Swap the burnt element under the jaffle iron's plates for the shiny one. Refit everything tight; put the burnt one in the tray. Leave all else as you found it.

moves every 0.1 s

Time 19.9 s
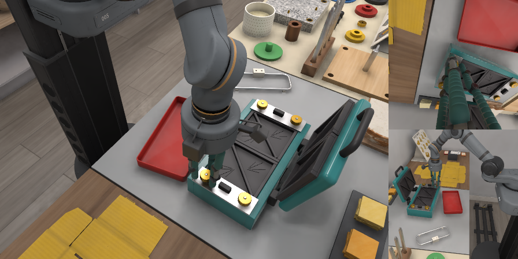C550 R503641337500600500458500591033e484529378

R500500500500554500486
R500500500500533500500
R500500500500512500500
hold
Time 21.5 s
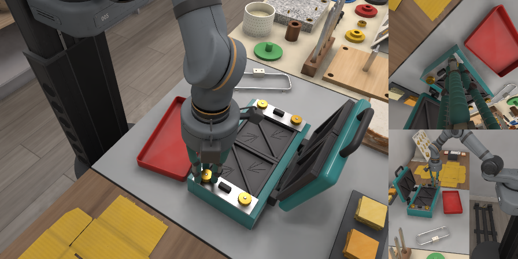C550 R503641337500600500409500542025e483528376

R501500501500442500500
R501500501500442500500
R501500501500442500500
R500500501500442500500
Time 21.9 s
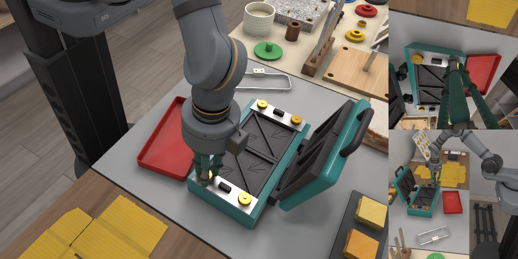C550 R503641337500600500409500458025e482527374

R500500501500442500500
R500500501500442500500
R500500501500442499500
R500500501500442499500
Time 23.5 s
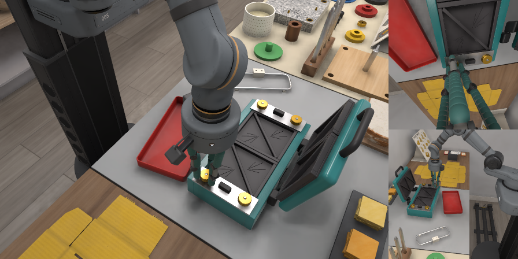C550 R503641337500600500600500500025e477526371

R500500500500500500508
hold
hold
R499500500500513500500
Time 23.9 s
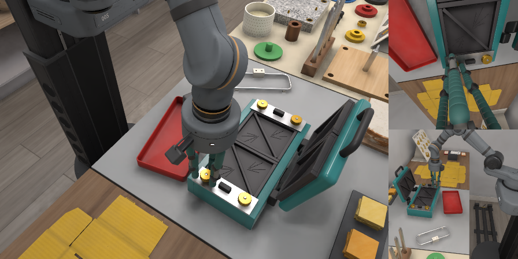C550 R503641337500600500600500500033e477526371

R500500500500536500500
R500500500500552500500
R501500500500558500500
R500500500500558500500
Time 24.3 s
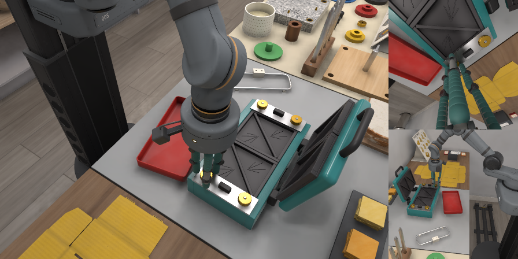C550 R503641337500600500578500437033e478526371

R500500500500558500500
R500500500500558500500
R500500500500558500500
R500500500500558500500
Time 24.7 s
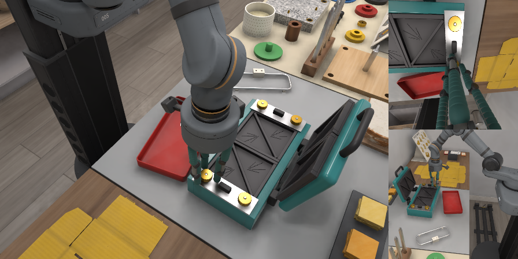C550 R503641337500600500502500400033e480526373

R500500500501558500500
R500500500501558500500
R500500500500558501500
R500500500500558501500
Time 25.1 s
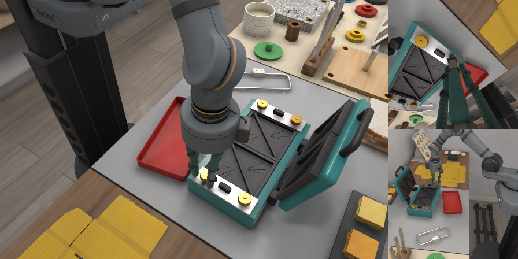C550 R503641337500600500424500435033e481527374

R500500500500558500500e505503507
R500500500500558500500
R501499500500558500500
R500500500500557501500
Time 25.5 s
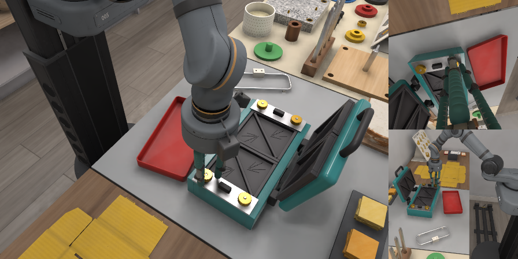C550 R503641337500600500401500516033e483528376

R500500499500558501500
R500500500499558500500
R500500500499558500500
R500500500500558500500
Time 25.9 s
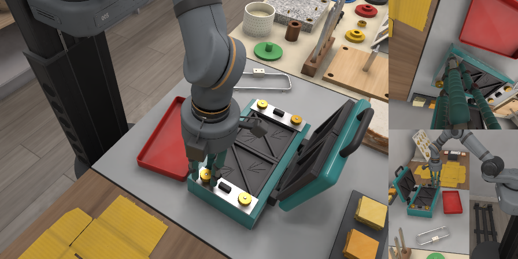C550 R503641337500600500449500586033e484529378

R500500500500558500500
R500500500500544500486
R501500500500522500500
hold
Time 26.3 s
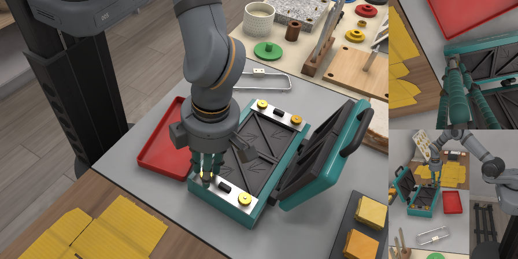C550 R503641337500600500509500600030e484530379

R500500500
hold
hold
hold
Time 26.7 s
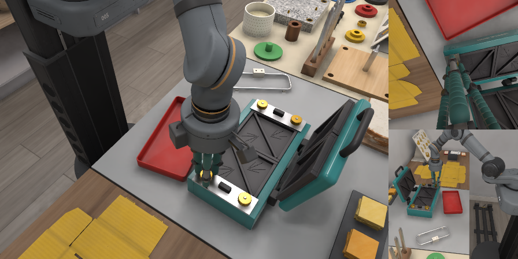C550 R503641337500600500509500600026e484530379

R500500500500500500490
R500500500500487500500
R500500500500464500500
R500500500500447500500
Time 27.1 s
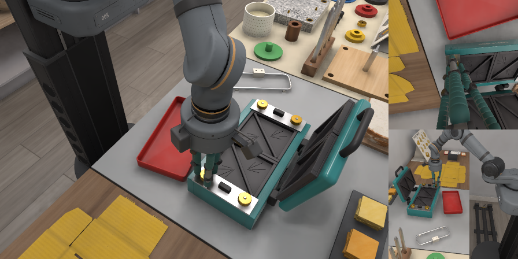C550 R503641337500600500485500599025e484530379

R500500500500442500500
R501500500500442500500
R501500500500442500500
R501500500500442500500
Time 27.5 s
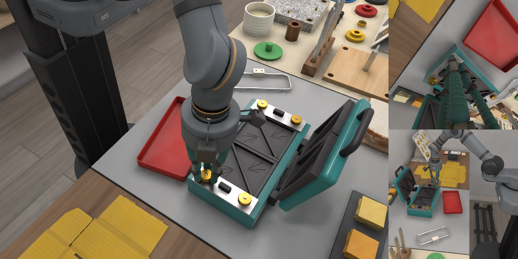C550 R503641337500600500414500552025e483529377

R501500500500442500500
R501500500499442500500
R501500500500442500500
R501500500500442500500
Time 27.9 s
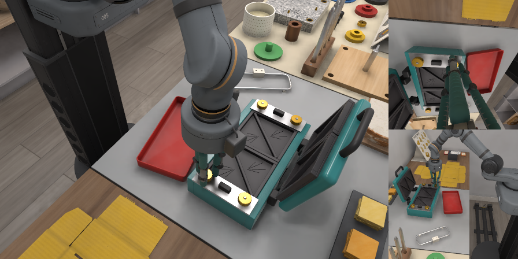C550 R503641337500600500405500468025e482527375

R501500500500441499500
R501500501500442500500
R501500501500442500500
R501500501500442499500
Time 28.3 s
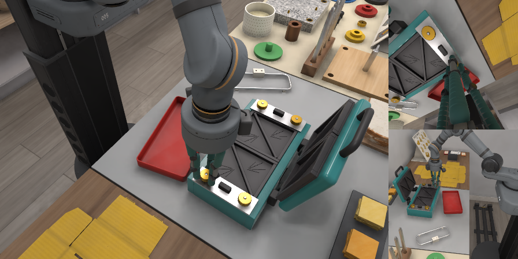C550 R503641337500600500464500407025e481526374

R501500501500442500500
R501500501500442500500
R501500501500442500500
R500499501500442500500
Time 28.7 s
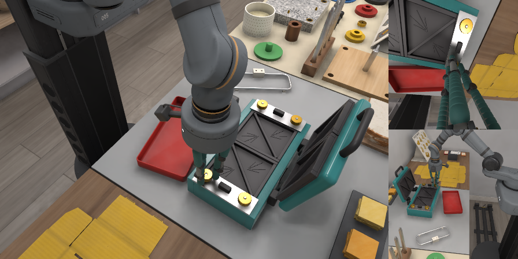C550 R503641337500600500548500412025e480526372

R500499501500442500500
R500498501501442500500
R500498501501442500500
R500498501500455500500
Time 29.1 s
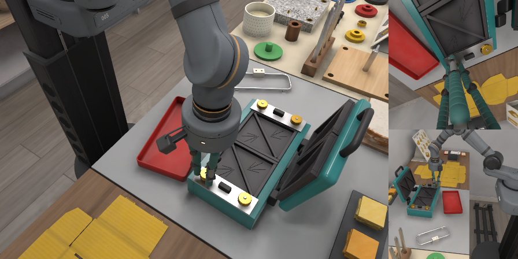C550 R503640337500600500598500481025e478526371

R500499501500478500500
hold
hold
R500490501500507499500
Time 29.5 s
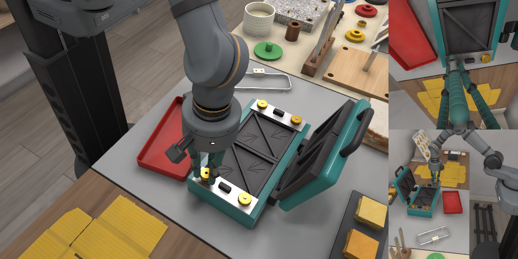C550 R503640337500600500600500500025e478526371

R498481500500514500500
R492481499500527500500
R485487497500539500500
R477494496500545500500
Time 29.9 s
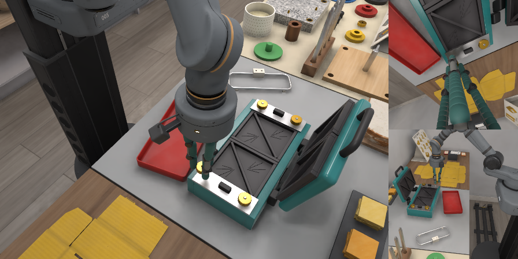C550 R500633337500600500593500462025e474521374

R473498496501545500500
R472500497501544500500
R472500496500544501500
R474502496500545501500
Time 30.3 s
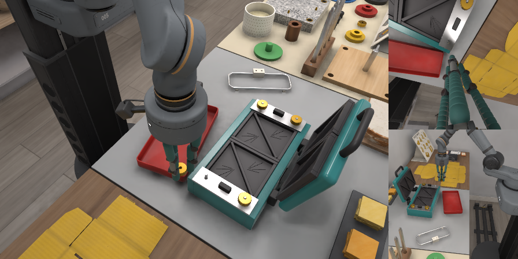C550 R488633335500600500549500413025e468518373

R477505497500545501500
R483511498500545501500
R490518499500545500500
R496524499500545500500
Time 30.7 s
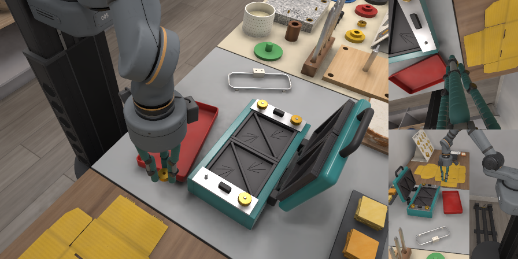C550 R480637334500600500483500402025e466519370

R499527500500545500500
R500528500500545500500
R500528500499544500500
R500526499499542501500
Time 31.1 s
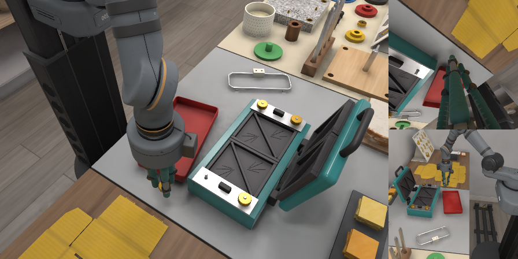C550 R480650334500600500425500434025e469527366

R500524500500538500500
R500519500500524500500
R500513500499509500500
R500506500
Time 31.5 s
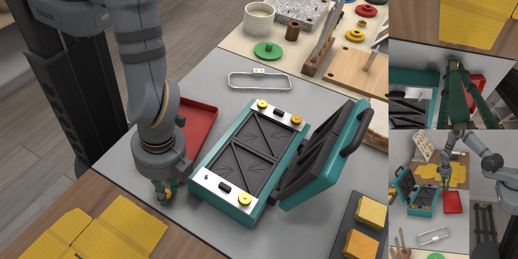C550 R480658334500600500406500466025e471534363

R500501501500500500500
R500499500
hold
hold
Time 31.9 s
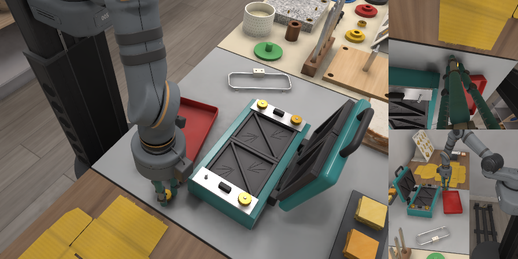C550 R480659334500600500406500466025e471534363

hold
R500500500500500500511
hold
hold
hold
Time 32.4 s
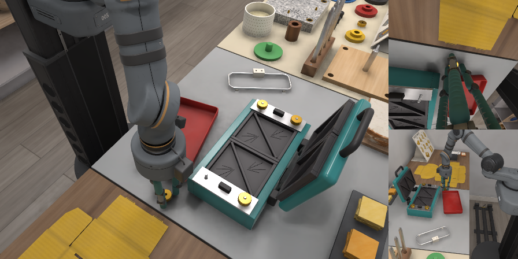C550 R480659334500600500406500466037e471534363

hold
hold
R500495500500502500500
R500486500500505500500
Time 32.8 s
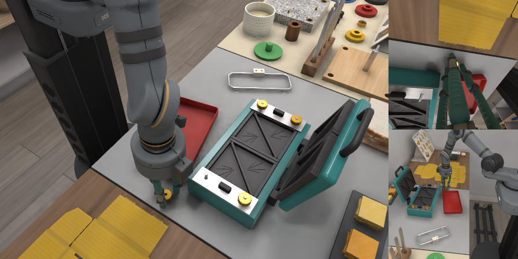C550 R480657334500600500405500468036e471534363

R500476500500516500500
R500470500500530500500
R500467500500540500500
R500466500500543500500
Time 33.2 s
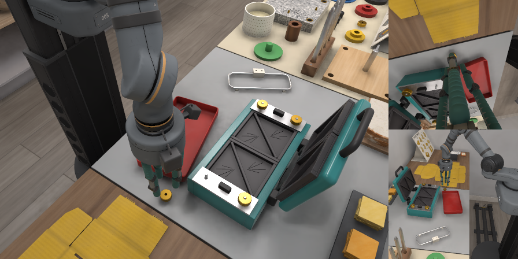C550 R480644334500600500401500514036e469525369

R503469500501543500500
R508474499501543500500
R515483496501543500500
R525492493500543500500
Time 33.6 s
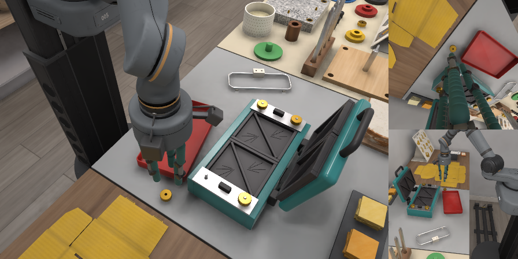C550 R484634333501600500430500572036e470521375

R531498492500543501500
R533500492500543501500
R534500492500544500497
R533500492500544500500
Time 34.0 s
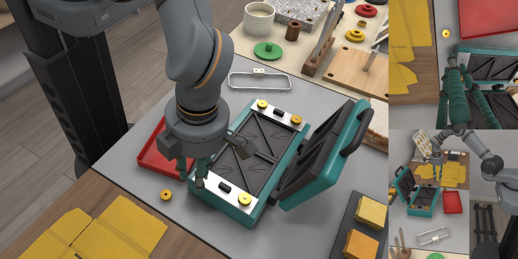C550 R499633329500600501488499599035e478527375

R533500492500543500500
R533501492499543500500
R534501492499543500500
R533500492499543499500
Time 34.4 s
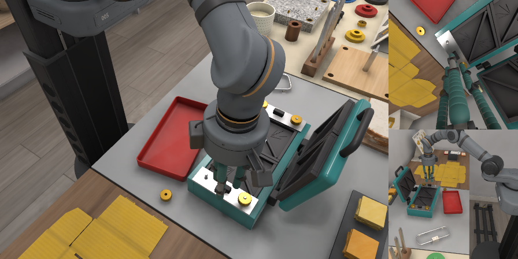C550 R513634326499600501551500586033e487536373

R530501492499542499500
R526504493500540500500
R518505495500530500500
R509503497499514499500
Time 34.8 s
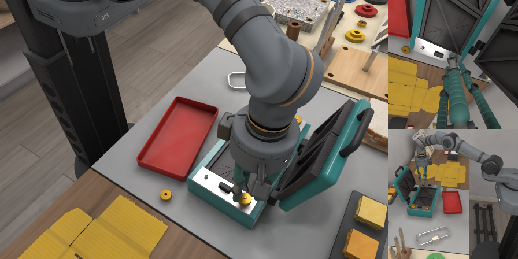C550 R522635323499600500586500551033e492547371

hold
R500499500
R500500499500500500500
hold
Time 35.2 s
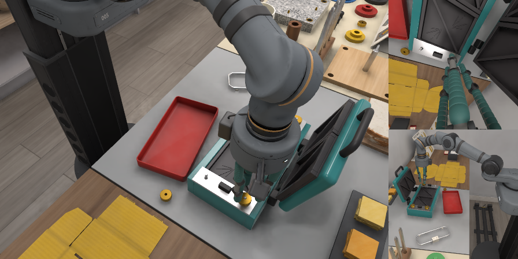C550 R523635323500600500587500550033e493547372

hold
R499507500
R498514499
R499516499
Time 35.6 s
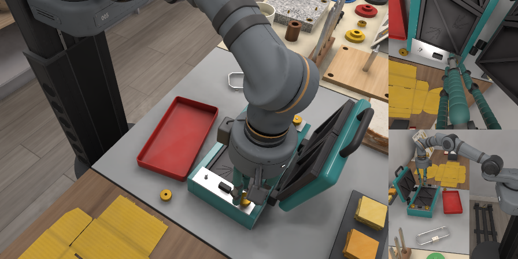C550 R522639323500600500587500550033e493549371

R500513499500500500486
R501507500
hold
hold
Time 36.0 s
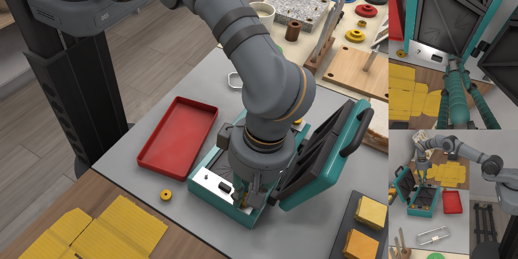C550 R522642323500600500587500550026e493551371

R500500499
hold
hold
R501500499500500500490
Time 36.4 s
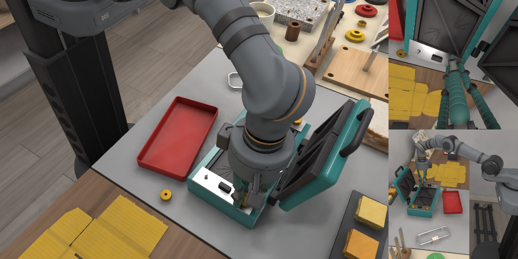C550 R522642323500600500587500550025e493551371

R501500499500496500500
R501500499500475500500
R500500499500453499500
R500500499500442499500
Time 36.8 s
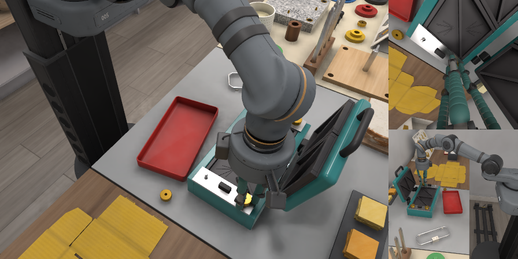C550 R522642323500600500555500584025e493550370

R501500499500440499500
R501500499500441499500
R501500499500441499500
R501500499500440499500
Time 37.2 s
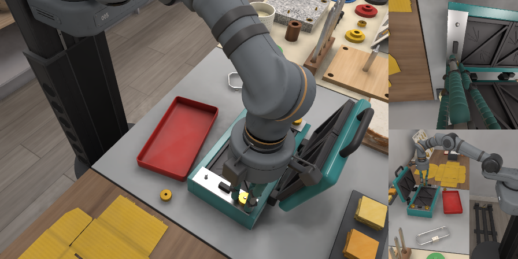C550 R522642323499600500470500595025e491548368

R501500499500441499500
R501500499500441499500
R501500499500441499500
R501500499500440499500
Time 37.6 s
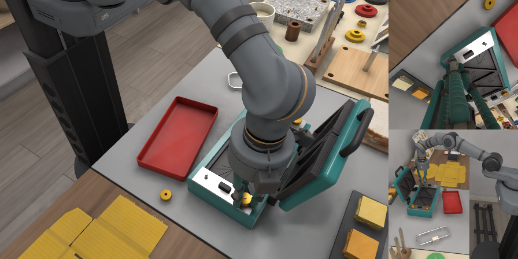C550 R522642323499600500407499537025e490547367

R501500499500441499500
R501500499500441499500
R501500499500441499500
R501500499500441499500
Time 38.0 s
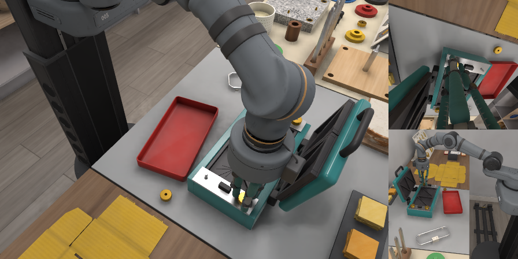C550 R522642323500600500413500451025e489547366

R501500499500441499500
R501500500500441500500
R501500500500441500500
R501500500500441500500
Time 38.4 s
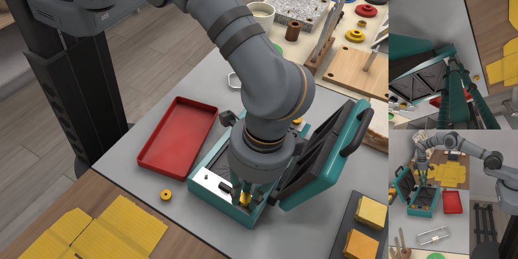C550 R522641322500600500483500401025e488547365

R501500500500441500500
R501500500500441500500
R501500500500441500500
R500500500500441500500
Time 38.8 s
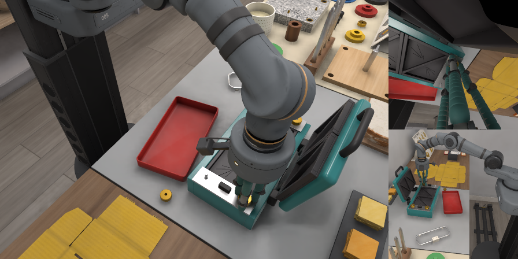C550 R522641322500600500565500424025e487548365

R500500500500441500500
R500500500500440500500
R500500500500445500500
R500500500500466500500
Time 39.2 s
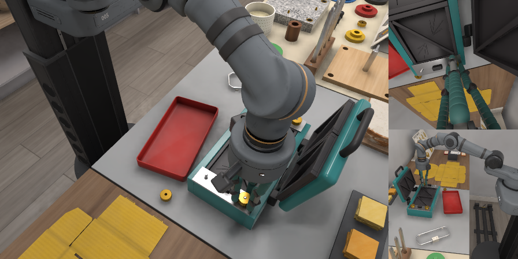C550 R522641323500600500600500496025e486549365

R500500500500487500500
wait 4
R500501499
hold
hold
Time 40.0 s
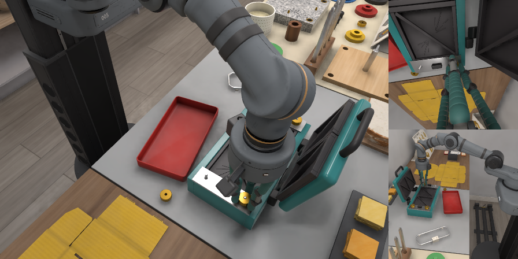C550 R522641323500600500600500501025e486549365

R500501499500500500510
R500501499500500500508
hold
hold
